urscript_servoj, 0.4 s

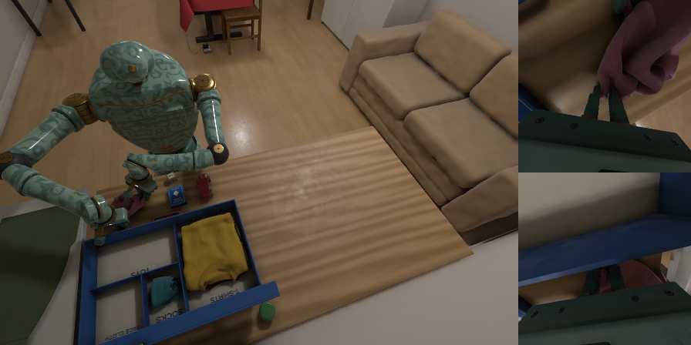R joints 119 36 -109 93 -109 100 23, 566 -200 775, -12 -4 -99, 0 -100 4, 17. L joints 95 2 -81 100 105 -107 87, 461 -106 776, 7 -22 -97, -67 -73 12, 17. Torso joints 135. Base. Camera 1028 186 1677, -51 19 -84, 30 95 4
servoj([2.0817, 0.6356, -1.8957, 1.6313, -1.9047, 1.7374, 0.4095]) # right
rq_move(216) # right
servoj([1.6543, 0.0406, -1.4152, 1.7431, 1.8401, -1.8621, 1.5205]) # left
rq_move(216) # left
set_torso([0.135])
set_base([0.000, 0.000, 0.0000])

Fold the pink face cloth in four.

servoj([2.0773, 0.6381, -1.8982, 1.6264, -1.9011, 1.7377, 0.4008]) # right
rq_move(235) # right
servoj([1.6504, 0.0374, -1.4167, 1.7389, 1.8345, -1.8586, 1.5173]) # left
rq_move(245) # left
